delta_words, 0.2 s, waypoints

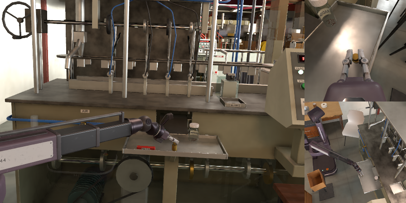R 133 494 1391, 78 51 35, 41 0 -91, 13. Camera 548, 1 21 98, 100 -4 0

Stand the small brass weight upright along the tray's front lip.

R down 3 tipaway 0 open 23
